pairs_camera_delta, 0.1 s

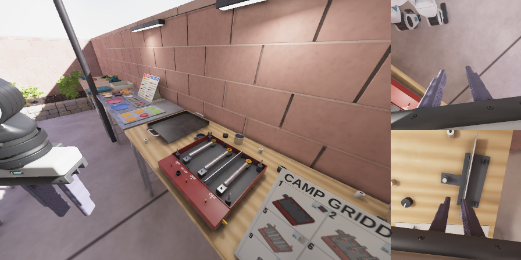R 559 217 344, 0 85 53, 58 43 -69, 26. L -278 182 302, 0 85 53, -100 2 -3, 47. Base. Camera 1379, 0 -85 -52

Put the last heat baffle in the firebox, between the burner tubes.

R: position x=+25 y=+12 z=-11 rotation rx=-0.2 ry=+0.5 rz=-0.1 | L: position x=+0 y=+0 z=+0 rotation rx=+0.1 ry=+0.0 rz=+0.1 | base forward=+0 left=+0 turn_left=+0.0
